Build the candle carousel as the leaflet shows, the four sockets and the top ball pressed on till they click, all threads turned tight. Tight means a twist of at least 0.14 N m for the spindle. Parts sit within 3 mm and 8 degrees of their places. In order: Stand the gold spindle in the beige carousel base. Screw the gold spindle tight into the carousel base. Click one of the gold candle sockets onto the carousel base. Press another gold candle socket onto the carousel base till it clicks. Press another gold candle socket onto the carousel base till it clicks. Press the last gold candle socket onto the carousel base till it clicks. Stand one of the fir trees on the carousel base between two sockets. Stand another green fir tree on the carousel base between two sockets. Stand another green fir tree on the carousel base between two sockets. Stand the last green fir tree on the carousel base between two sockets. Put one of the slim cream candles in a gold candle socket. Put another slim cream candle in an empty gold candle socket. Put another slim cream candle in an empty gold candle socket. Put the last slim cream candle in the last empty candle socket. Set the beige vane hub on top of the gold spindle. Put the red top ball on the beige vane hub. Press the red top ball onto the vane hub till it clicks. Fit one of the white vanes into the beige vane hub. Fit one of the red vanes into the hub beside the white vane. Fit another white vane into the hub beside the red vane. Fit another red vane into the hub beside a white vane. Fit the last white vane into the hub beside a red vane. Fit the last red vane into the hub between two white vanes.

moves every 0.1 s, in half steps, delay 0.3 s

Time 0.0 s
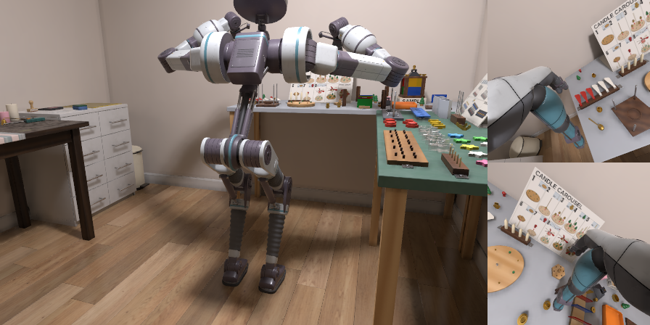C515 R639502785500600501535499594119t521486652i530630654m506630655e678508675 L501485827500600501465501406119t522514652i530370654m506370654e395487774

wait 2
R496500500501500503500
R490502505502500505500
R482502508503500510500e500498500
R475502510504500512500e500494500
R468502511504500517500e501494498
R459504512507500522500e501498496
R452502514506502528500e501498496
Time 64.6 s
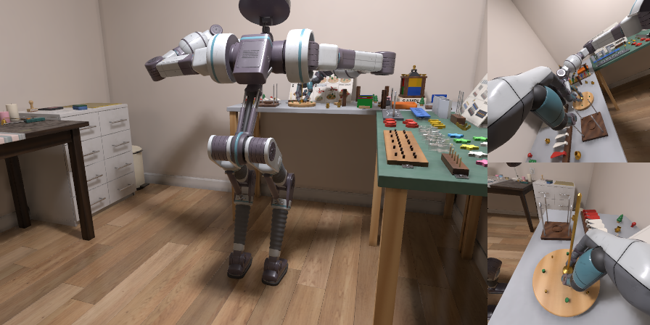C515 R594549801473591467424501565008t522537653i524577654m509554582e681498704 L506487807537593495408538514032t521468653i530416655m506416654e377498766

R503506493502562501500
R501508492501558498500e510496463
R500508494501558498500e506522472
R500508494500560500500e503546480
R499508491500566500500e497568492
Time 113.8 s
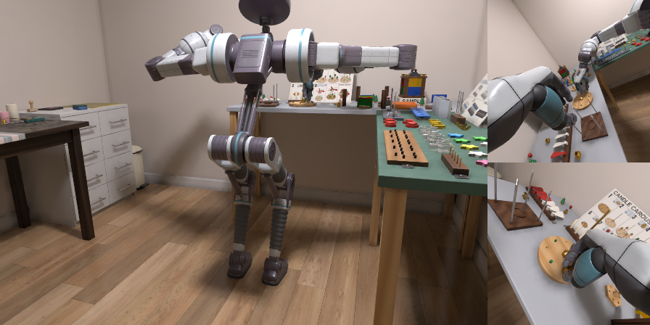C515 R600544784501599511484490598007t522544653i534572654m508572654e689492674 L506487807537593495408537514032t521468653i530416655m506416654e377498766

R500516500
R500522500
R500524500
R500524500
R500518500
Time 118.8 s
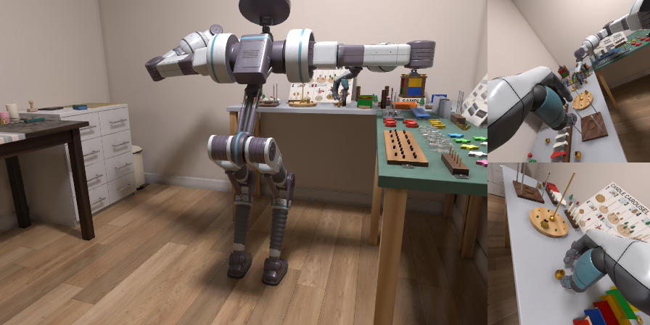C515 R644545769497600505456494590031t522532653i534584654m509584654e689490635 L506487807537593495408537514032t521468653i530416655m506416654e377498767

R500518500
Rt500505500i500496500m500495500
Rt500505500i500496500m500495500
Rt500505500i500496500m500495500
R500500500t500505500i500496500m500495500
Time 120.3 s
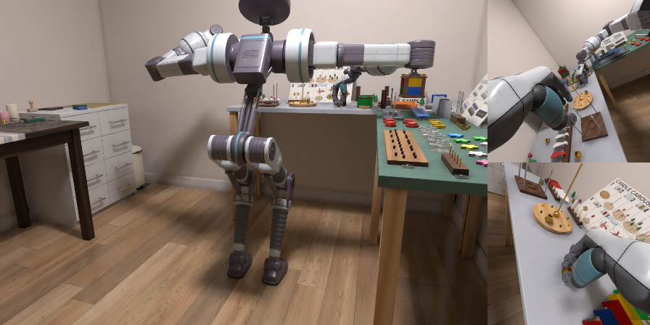C515 R643551768497600505456494590011t521542654i534571655m509575654e689490634 L506487807537593495408537514032t521468653i530416655m506416654e377498767

R500472500t501509497i499495498m499495498
R500474500
R500480500
R499486502
R499492502
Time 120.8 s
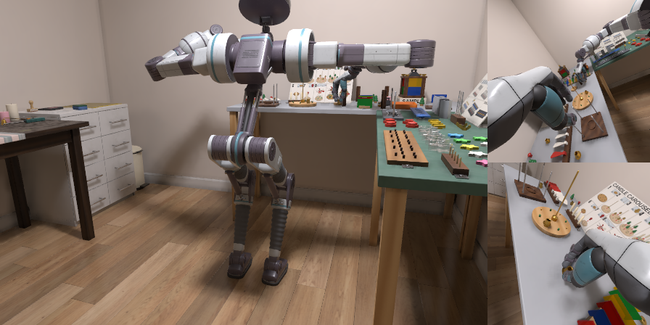C515 R643546768497600506456494590008t521544653i533571654m509575654e689490634 L506487807537593495408537514032t521468653i530416655m506416654e377498767

hold
hold
hold
R500484500
R499468502500502500500
R493456508
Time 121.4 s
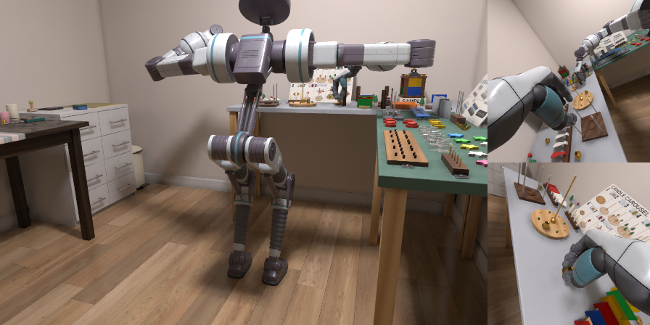C515 R643543768497600505456494590007t522545653i533571654m508575654e689489634 L506487807537593495408537514032t521468653i530416655m506416654e377498767

R483454517503504499500
R471456530503504499500
R462460543503504499500t500508498
R447474559502504501500e509490576
R437488570504506501500
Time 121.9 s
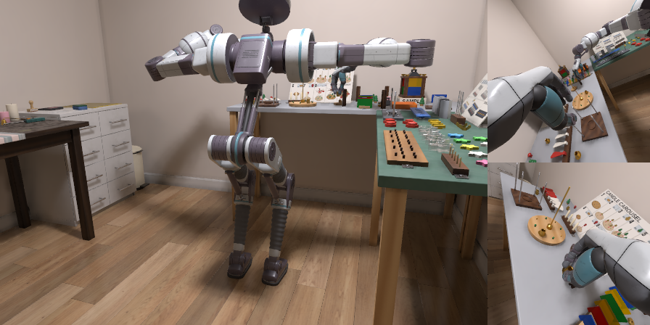C515 R641534771498600507458493591007t522545653i533571654m508575654e689488636 L506487807537593495408537514032t521468653i530416655m506416654e377498767

R431502574504506500500t500509497m500495498
R431510574504506500500t500510497i499495499m500494498
R432520572504504500500t500512496
R434526571504504500500i499494498m500493497
R442532561504504500500t500512496e491508580
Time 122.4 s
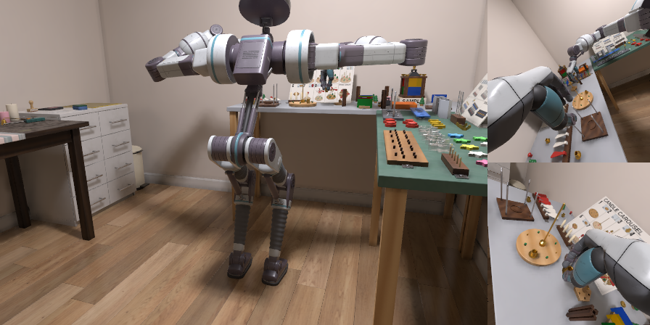C515 R626530787498600509462491592007t521545653i533570654m508575654e691487655 L506487807537593495408537514032t521468653i530416655m506416654e377499767

R453536551504504500500e491508563
R467534535
R479530522
R489524511
R496518505t500508498i499497499m500495498
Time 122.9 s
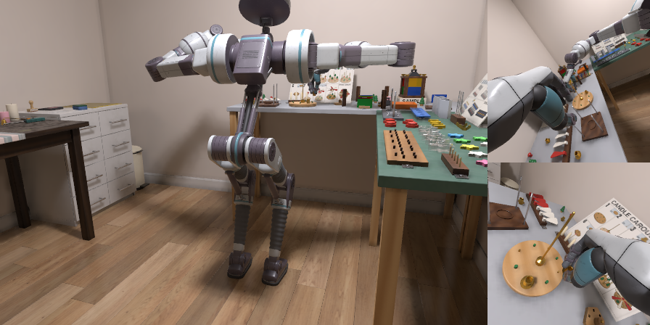C515 R612537803499599511466489593007t521545653i534569654m509575654e689488678 L506487807537593494408537514032t521468653i530416655m506416654e377499767

R500510500
R500504500
hold
R500500500
hold
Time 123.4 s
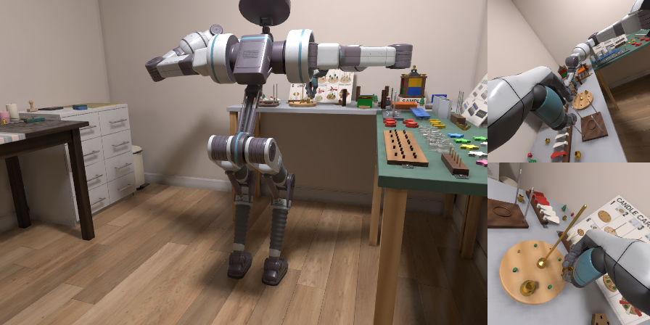C515 R610542805499599512466489593007t521544653i533569654m509575654e688490682 L506487807537593495408537514032t521468653i530416655m506416654e377499767

R500504500499502502500
R499506502497502503500
R499508502495500502500
R499508502493500502500
R499508502495500502500
R499506502
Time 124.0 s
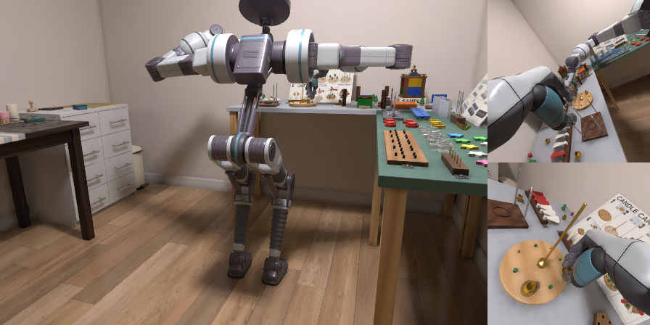C515 R609542805497599510467489594007t521544653i533570654m509575654e688491682 L506487807537593495408537514032t521468653i530416655m506416654e377499767

R500506500
R501506498
R500506500
R500508500
R500510500t500510497m500494498
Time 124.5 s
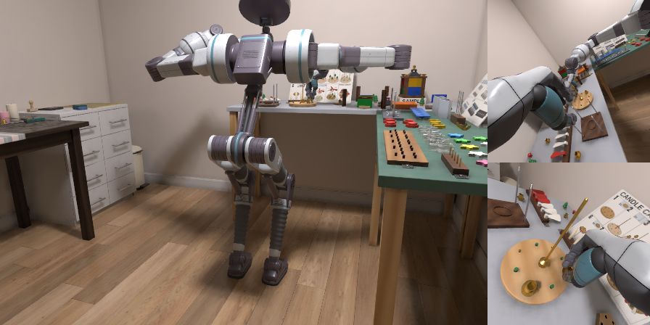C515 R609544805496600508466492594007t521544653i533570654m509575654e688491684 L506487807537593495408537514032t521468653i530416655m506416654e377499767

R500514500t500512497i499496499
R500518500t500513496m500493497
R500522500i499495498
R500524500
R500524500
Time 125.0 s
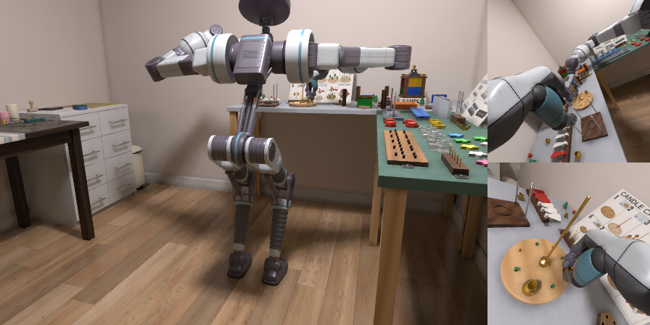C515 R609545805496600508466491594007t521545653i533570654m509575654e688492684 L506487807537593495408537514032t521468653i530416655m506416654e377499767

R500518500
R500516500
R500508500
R500498500e500490500
R500498500
R500498500
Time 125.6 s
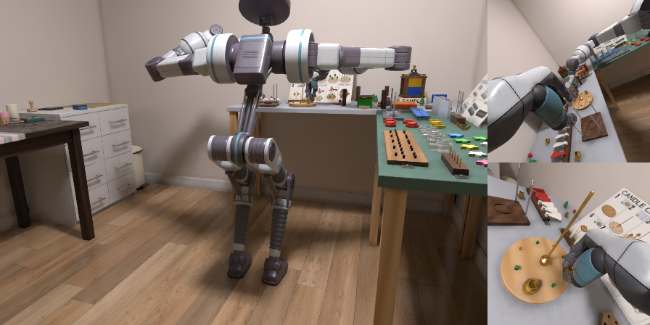C515 R609547805496600509467491594007t521545653i534570654m509574653e688493683 L506487806537593495408537514032t521468653i530416655m506416654e377499767

Rt500508498i499498499m500494498
hold
Li500499500
Lt500505501i500493501m500497500
Lt499519503i501481503m500486503
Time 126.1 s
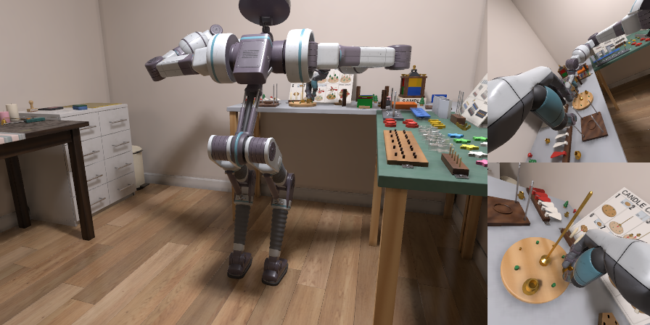C515 R609546805496600508467492594007t521544653i533570654m509575654e688492684 L506487807537593495408537514032t521468653i530416655m506416654e377498767

Lt500534501i503466501m502471502
Lt501536498i503467498m503469501
Lt501527496i503478497m503469498
Lt500515497i501487497
hold
Lm500497499
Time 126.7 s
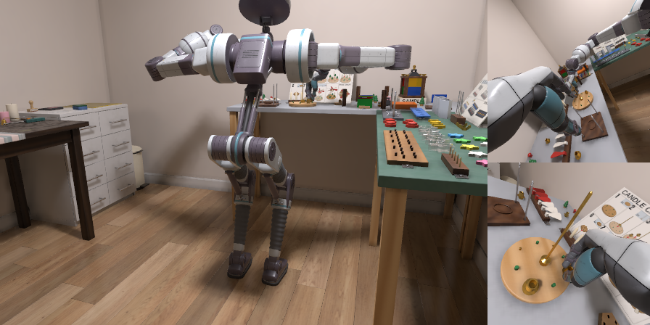C515 R609546805496600508467492594008t521544653i533570654m509575654e688491684 L506487807537593495408537514093t521499655i532383657m508389657e377498767

Li500499500
Rt500506498m499495498 L501500503t500498501i500502501m500502500
Rt500502500i500499500m500498500 L505500510499498502500t500495502i500505501m500505500
R500500500500498500500t500499500i500501500m500501500 L507500520t500492502i500508501m500508500
L511502528500496504500t500490501i500509500m500510500
R500500500500500500500t500499500i500501500m500501500 L513504533500494504500t500490500i501510500m500511500
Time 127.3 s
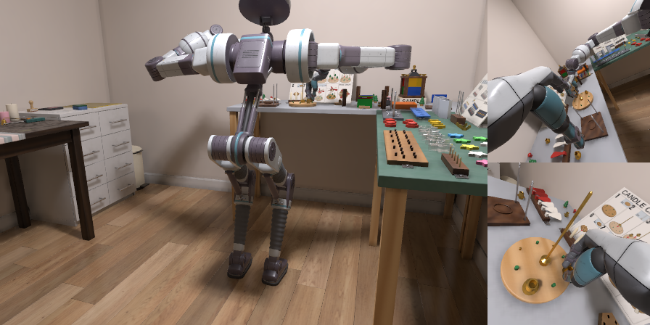C515 R609546805496600508467492594008t521544653i533570654m509575654e688491684 L506487807537593495408537514119t521514652i533371654m509370655e377498767

Rt500499500i500501500m500501500 L515506538500492506500t500490500i501510500m500511500
Rt500497500i500503500m500503500 L517510541500494506500t500491500i500510500m500511500
Rt500492500i500508500m500507500 L518518541502492507500t500490500i500510500m500511500
Ri500508500m500507500 L518528543501490509500t500490500i500510500m500511500
R500494500m500503500 L517536541501490509500t500491500i500510500m500511500
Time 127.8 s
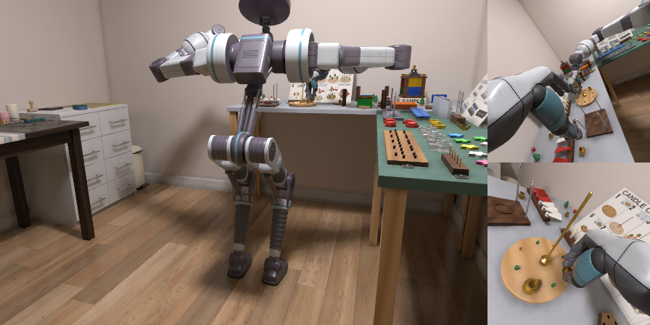C515 R609546805497600508466492594011t521543654i534572654m509577654e688491684 L509488814534594495406534510093t521499654i534386655m509385655e382500773

R500486500t501499500m500499500 L514544535501490509500t500491500i500511500m500511500e516504515
R502478501m500497500 L512550530501490509500t500491500i500511500m500511500e508504507
R504470501 L512556526501490509500t500491500i500511500m500511500e505506504
R513462505500502500500 L510562523501490509500t500491500i500506500m500505500
R526458510498504499500 L511566521501490509500t500490500i500506500m500505500
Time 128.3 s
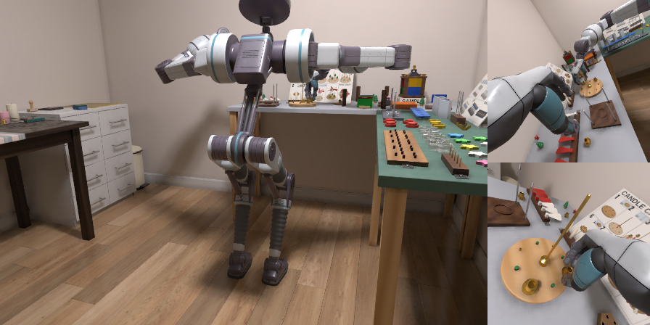C515 R609545805497600508466492594026t521535653i534581654m509583654e688491684 L513495825527596497404527502062t521485654i534403655m509403655e388503779

R543456516496506499500 L509568521501490509500t500498499i500504499m500503499
R556456521496508499500 L509568521501490509500t501488497i499509498m500509498
R569454526496510499500e501480498 L507568520501490509500t500498500i500501500m500502500
R578452530496512499500e499476502 L509566521501490509500t500497500i500501500m500501500e506510502
R584454532494512498500e498480506 L509568521501490509500t500490498i500504499m500504499
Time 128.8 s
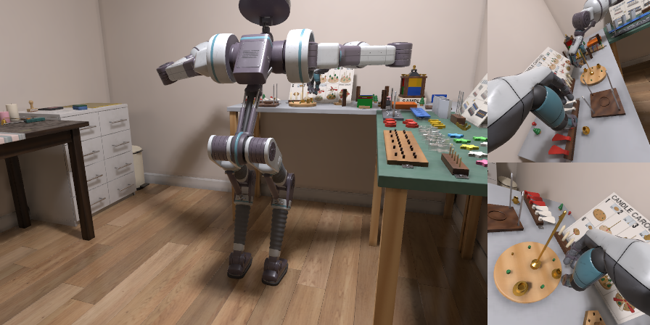C515 R614536807497600507468493595025t521535653i534581654m509581654e688488683 L515511831519598499402519494037t521472653i534415655m509414655e390506780

R583452534494512498500e497478507 L509564521501490509500t500500501i500498500m500498500
R575464529494510498500 L509564516501490509500
R565464525497508497500 L507552515502492507500m500496501
R551474517497506497500 L504546512502494507500
R538478512499506497500 L504538512500494504500
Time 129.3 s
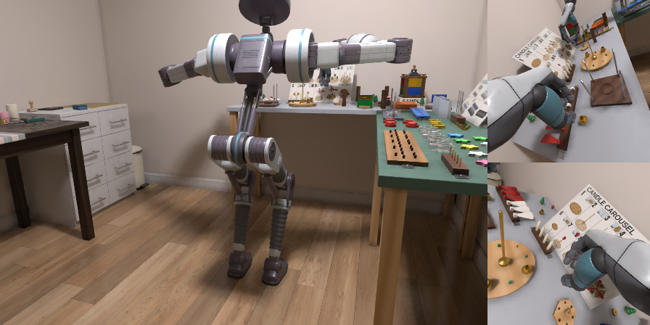C515 R634524814498600503478497597025t521535653i534581654m509581654e687483684 L517529836511599500402511485022t522462652i533420654m509420653e392509781

R521488508 L505532510500494504500
L503528508500496504500
L503516503501498503500
hold
hold
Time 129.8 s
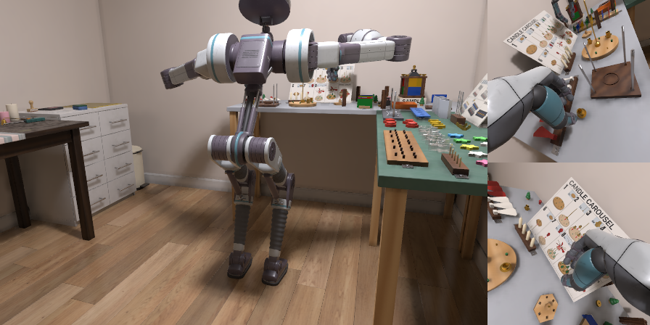C515 R646517818500600501483499599025t521535653i534581654m509581654e687481686 L518540840506600501402506479031t522468654i533416654m509416654e394513782

hold
L502504494
L502510490
L501518485
L501522485
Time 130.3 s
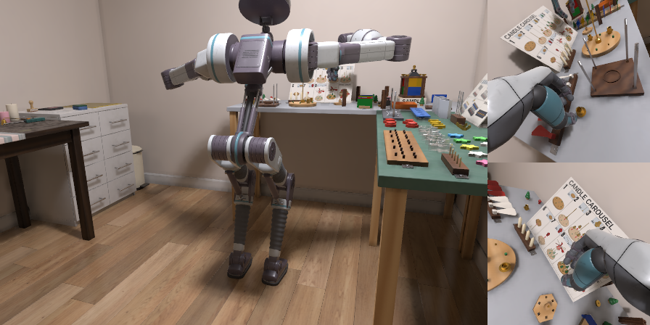C515 R646517818500600501483499599025t521535653i534581654m509581654e687481686 L518542840505600501403505478031t522468654i533416654m509416654e395513782

L502528490
L502528494t500495499i500501500m500501500
L501524498t500492499i500504500m500504500
L500518500
Li500504500m500505500
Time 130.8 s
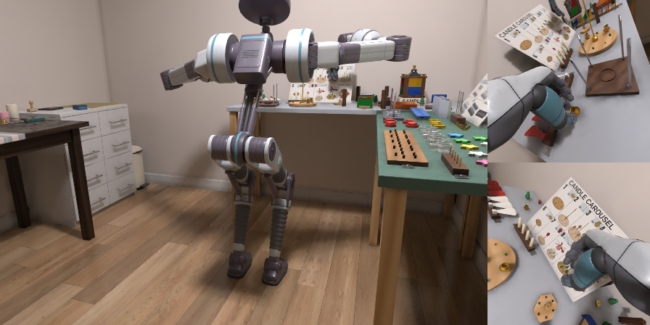C515 R646517818500600501483499599025t521535653i534581654m509581654e687481686 L519547838505600501403505478031t522468654i533416654m509416654e393515780

L500504500t500497500i500504500m500505500
L500500500i500504500m500505500
Lt500497500i500504500m500505500
Lt500497500i500504500m500505500
Lt499497500i500504500m500505500
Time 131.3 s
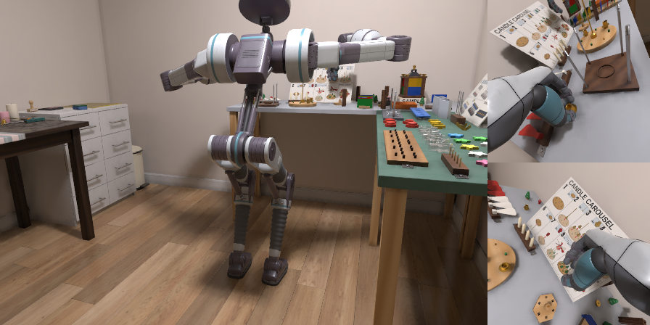C515 R646517819500600501483499599025t521535653i534581654m509581654e687481686 L519551837505600501403505478018t522460653i533421654m509422654e393516780

Lt500502500i500499500m500505500
Lt500498499i500501499m500501499
Lt501492498i499503499m500502499
Lt501490498m500501499
L500494500t500493498
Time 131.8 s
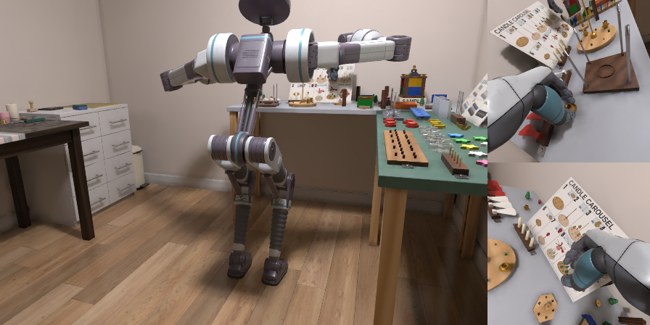C515 R646517819500600501483499599025t521535653i534581654m509581654e687481686 L519551837505600501403505478011t521459653i534426655m509428655e393516780

L500488500t500493498i500505499m500503499
L500482500t500492497m500504498e500486504
L500478500t501492498
L500474500t501491498i499506498m499505498
L500474500
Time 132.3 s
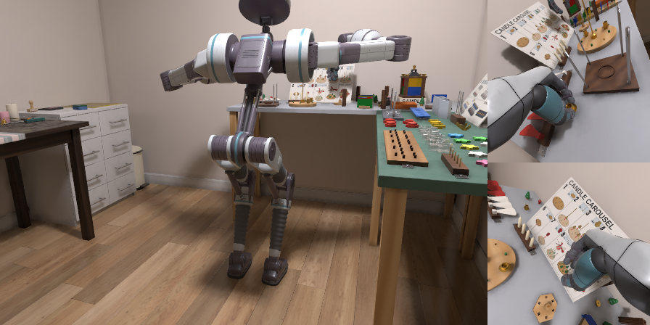C515 R646517819500600501483499599025t521535653i534581654m509581654e687481686 L519550837505600501403505478009t522456653i534425655m509428654e393516780

L500478500
L500484500
Lt502490497m500502499
Li498506498
Lt502489497i498507498m500503499
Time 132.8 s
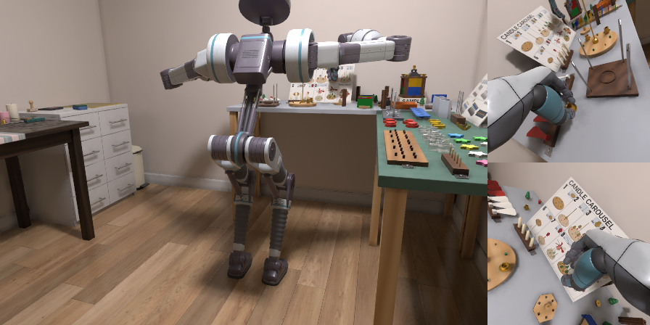C515 R646517819500600501483499599025t521535653i534581654m509581654e687481686 L519544837505600501403505478008t521456653i534426655m508430654e393513781

hold
L502498501t502489497i499508498
L510488508
L517476517500502500500t502488496m500504498
L529462526499504502500i498509497
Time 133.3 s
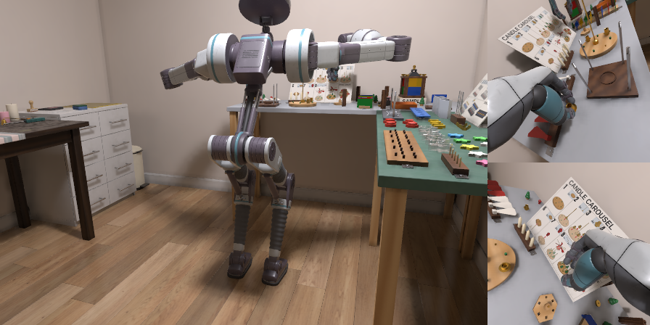C515 R646517819500600501483499599025t521535653i534581654m509581654e687481686 L519543837505600501403505478007t521455653i534426655m508430654e393513781

L538452534501504503500
L556450534501506503500
L567452532501506503500t502487496
L580462526499506504500e584488556
L589472519500506504500e589486553
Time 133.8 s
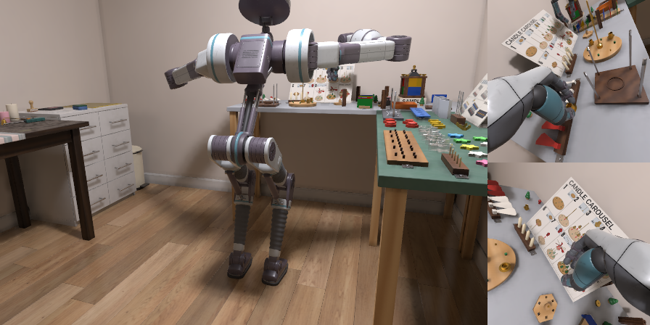C515 R646517819500600501483499599025t521535653i534581654m509581654e687481686 L524536842504600501402504480007t521455653i534426655m509430654e401513787

L598486507501508503500e589494547
L604494497501508503500e589500541
L604500486501506503500e587498535
L601498477501506503500
L595500464501506503500
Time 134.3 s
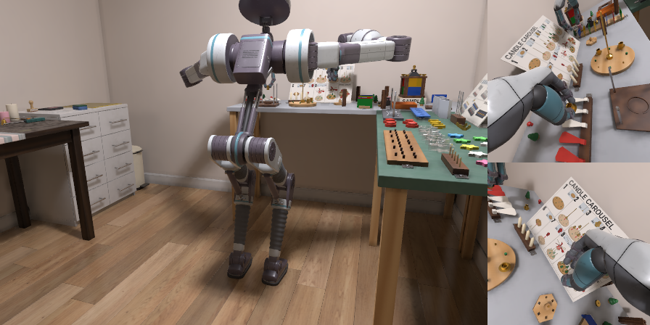C515 R646517819500600501483499599025t521535653i534581654m509581654e687481686 L545527848501600500401501486007t521455653i534426655m509430654e423510801

L593502452501508503500
L586504443502508501500
L578506436502508501500e556502511
L564516428501506503500i498510496m500503499e542502508
L552522426499506502500e535506505
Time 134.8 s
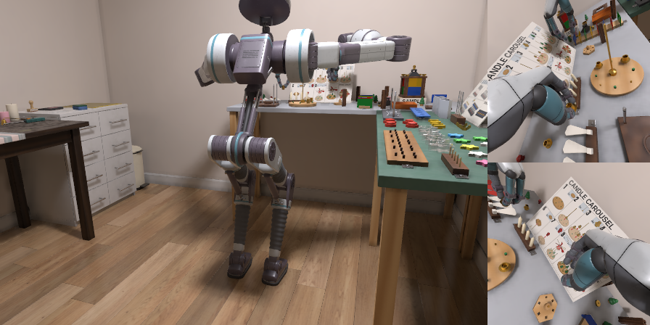C515 R646517819500600501483499599025t521535653i534581654m509581654e687481686 L570527841498600500400498492007t521455653i534426655m509430654e444510808

L535532432499506502500
L523536440
L513536456500502500500
L508532469500502500500
L505524482
